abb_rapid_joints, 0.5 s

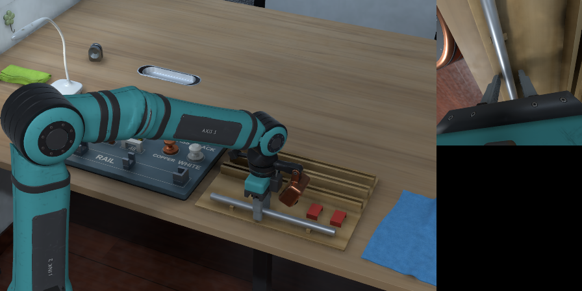R joints 38 4 115 0 61 61, 522 -364 777, 0 0 -100, 99 -16 0, 39. Camera -801 -661 1935, 78 24 -58, 28 -96 -2
MoveAbsJ [38.4,3.8,115.4,0.2,60.8,60.8], vmax, fine, tool0;
g_MoveTo 39.2;

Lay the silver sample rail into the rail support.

MoveAbsJ [38.3,3.4,115.0,-0.3,61.3,61.2], vmax, fine, tool0;
g_MoveTo 0.2;
